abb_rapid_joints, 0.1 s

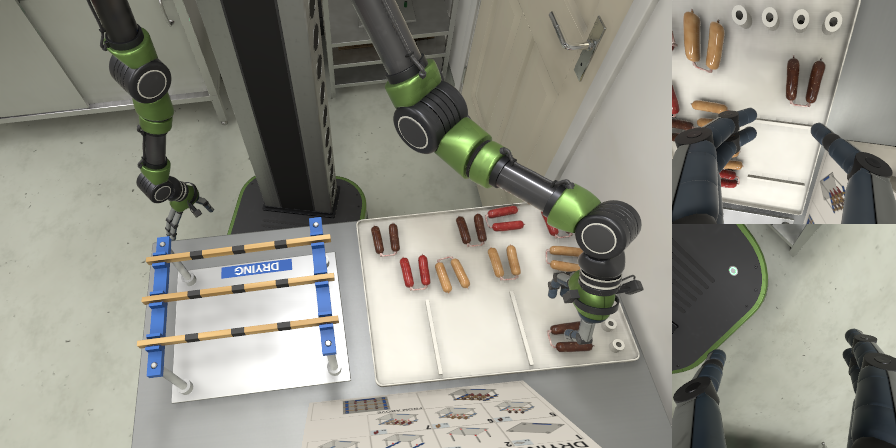R joints 38 -4 28 -1 -54 -2, 146 -272 483, 14 -10 -99, 81 -57 17, 126, tips 0 -75 146, 12 74 147, -12 74 147. L joints 55 31 66 23 -72 138, 459 694 894, -9 -4 -99, 97 24 -10, 59, tips 0 39 145, 12 -38 147, -12 -38 147. Torso joints 677. Base. Camera 845 383 1820, -48 -13 -87, -16 98 -6
T_ROB_R: MoveAbsJ [37.8,-4.3,28.5,-1.5,-54.3,-1.6], vmax, fine, tool0;
T_ROB_R: g_MoveTo 126.1;
T_ROB_R: Set_thumb [0.0,-74.9,145.6];
T_ROB_R: Set_index [11.5,73.7,146.7];
T_ROB_R: Set_middle [-11.5,73.7,146.7];
T_ROB_L: MoveAbsJ [54.6,31.1,66.5,23.4,-72.1,137.6], vmax, fine, tool0;
T_ROB_L: g_MoveTo 59.4;
T_ROB_L: Set_thumb [0.0,38.7,145.4];
T_ROB_L: Set_index [11.5,-37.6,146.8];
T_ROB_L: Set_middle [-11.5,-37.8,146.6];
Set_torso [676.9];
Set_base [0.0,0.0,0.0];

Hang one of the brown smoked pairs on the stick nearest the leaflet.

T_ROB_R: MoveAbsJ [37.8,-4.3,28.4,-1.5,-54.2,-1.6], vmax, fine, tool0;
T_ROB_R: Set_thumb [0.0,-74.8,145.6];
T_ROB_R: Set_index [11.5,73.6,146.8];
T_ROB_R: Set_middle [-11.5,73.6,146.8];
T_ROB_L: MoveAbsJ [56.4,33.9,56.0,24.8,-58.7,138.7], vmax, fine, tool0;
T_ROB_L: g_MoveTo 59.6;
T_ROB_L: Set_thumb [0.0,38.6,145.3];
T_ROB_L: Set_index [11.5,-37.9,146.9];
T_ROB_L: Set_middle [-11.5,-38.1,146.7];
Set_base [0.0,0.1,0.0];
